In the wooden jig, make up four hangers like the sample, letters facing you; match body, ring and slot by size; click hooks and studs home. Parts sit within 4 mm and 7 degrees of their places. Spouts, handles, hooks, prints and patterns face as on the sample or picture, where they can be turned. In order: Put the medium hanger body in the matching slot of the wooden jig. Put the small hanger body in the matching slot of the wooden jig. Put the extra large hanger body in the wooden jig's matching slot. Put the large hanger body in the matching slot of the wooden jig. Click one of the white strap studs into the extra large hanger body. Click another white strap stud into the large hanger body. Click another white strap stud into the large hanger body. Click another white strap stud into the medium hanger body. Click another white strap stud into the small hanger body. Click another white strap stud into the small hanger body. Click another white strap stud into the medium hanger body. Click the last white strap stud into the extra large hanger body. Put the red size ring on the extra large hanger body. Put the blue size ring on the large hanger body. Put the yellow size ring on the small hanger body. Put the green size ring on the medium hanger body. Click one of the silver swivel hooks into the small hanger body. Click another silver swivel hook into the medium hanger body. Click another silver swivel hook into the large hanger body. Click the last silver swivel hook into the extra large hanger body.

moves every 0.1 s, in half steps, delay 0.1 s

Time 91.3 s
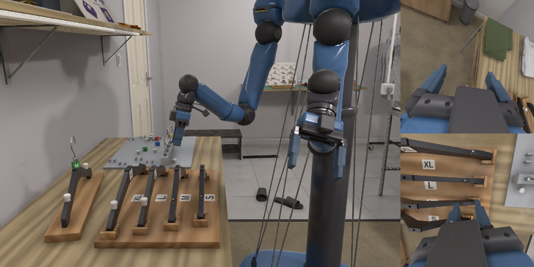C515 R472593560476597491482505598035e544574603 L559571425475577441404473506094e597580510

B483448501
B484450500
B485452500
B486456501
B488460501
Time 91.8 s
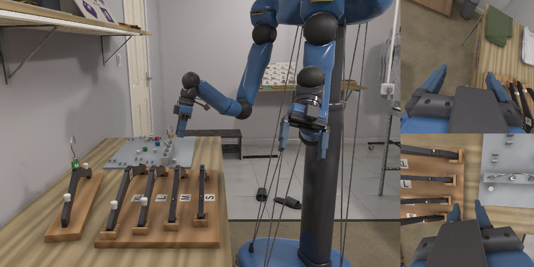C515 R473592589476597490482505598035e545574632 L561571454475577441404473506094e598580540

B489465501
B491471500
B493478500
B495485500
B497491501
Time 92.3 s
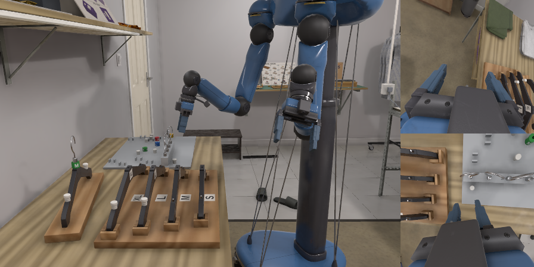C515 R474592607476597490482505598035e545574651 L562570472475576440404473506094e599580559

hold
hold
hold
hold
hold
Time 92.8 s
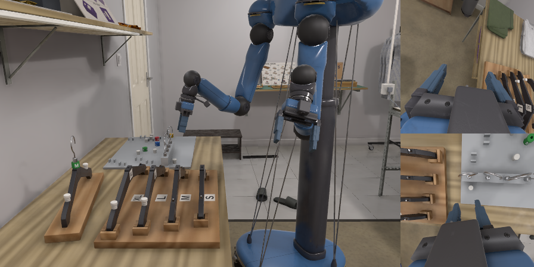C515 R474593607476597491481505598035e545574653 L562571472475577441404473505094e599580561

hold
R491496527500502500500
R481492551500504500500
R473494568500504500500
R466496578500504502500
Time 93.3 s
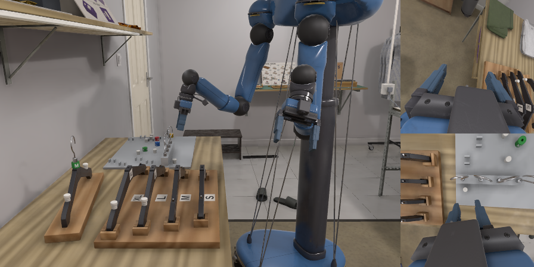C515 R472591615476597491483505598035e545574655 L562571473475577441404473505094e599580561

R460498589501506502500
R458500597502506500500
R455502600502506500500
R455502600501506502500
R455502598503506503500
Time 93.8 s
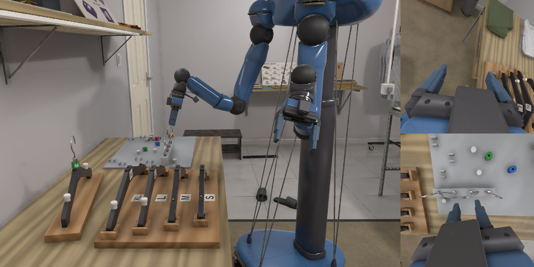C515 R460592641475597493488504599035e542575663 L562571473475577441404473505094e599580561

R457504599504506501500
R457504601502506500500
R455504600501506502500
R455504600501506502500
R455506600501506502500
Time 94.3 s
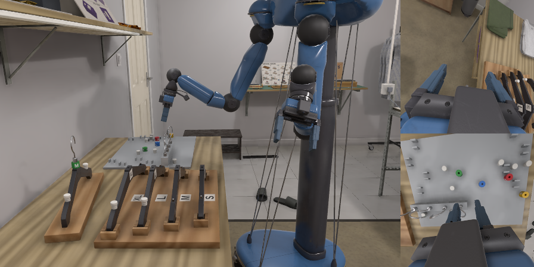C515 R446593671473596496494503600035e534572673 L562571473475577441404473505094e599580561

R457508601503506503500
R457510599
R455512598502504500500
R455516598502506500500
R458522597501506502500
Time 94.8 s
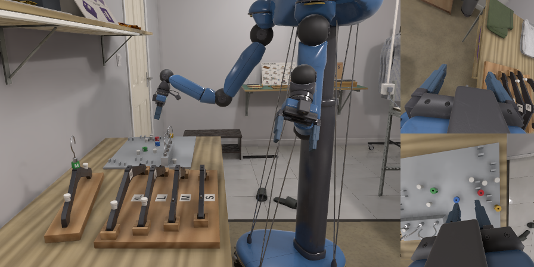C515 R434596699472596498499501600035e524566684 L562571473475577441404473505094e599580561

R458530595501506502500
R460540589501506502500
R465550578503506503500
R474558555
R484560533
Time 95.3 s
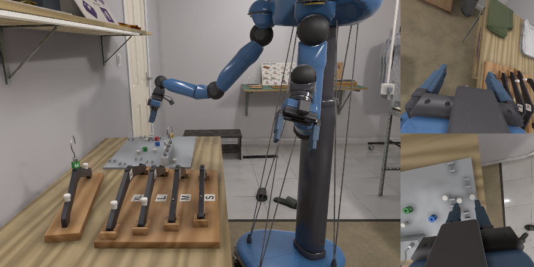C515 R425607720471596501503500600035e517559693 L562571473475577441404473505094e599580561

R492550515
R498536501
R499518498
hold
hold
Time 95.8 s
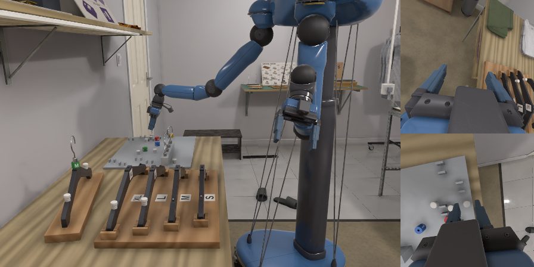C515 R423617723471596501503500600035e515556695 L562571473475577441404473505094e599580561

hold
hold
R500500498
hold
R500500498
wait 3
R499514498
